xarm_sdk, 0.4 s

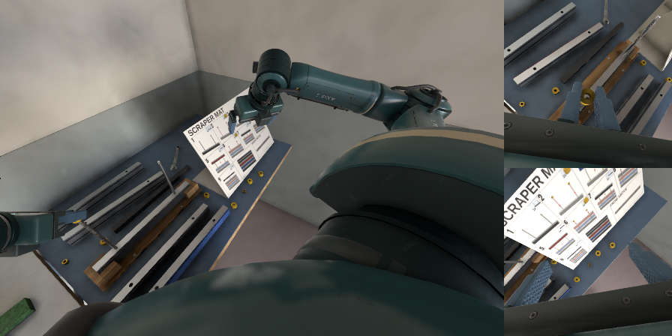R 449 -364 307, 50 -15 -85, -30 -96 0, 110. L 518 108 235, 51 -43 -74, -65 -76 0, 19. Base. Camera 90 -53 605, 53 -46 -71, -66 -75 0
right.set_servo_cartesian([449.3, -363.6, 307.1, -179.8, -31.8, -17.3])
right.set_gripper_position(850)
left.set_servo_cartesian([518.3, 108.0, 235.4, 179.8, -42.0, -40.1])
left.set_gripper_position(144)
base.move(0.0, 0.0, 0.0)

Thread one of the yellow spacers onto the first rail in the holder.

right.set_servo_cartesian([449.3, -363.6, 307.2, -179.7, -31.8, -17.3])
left.set_servo_cartesian([519.5, 106.8, 229.4, 179.9, -42.1, -40.1])
left.set_gripper_position(106)
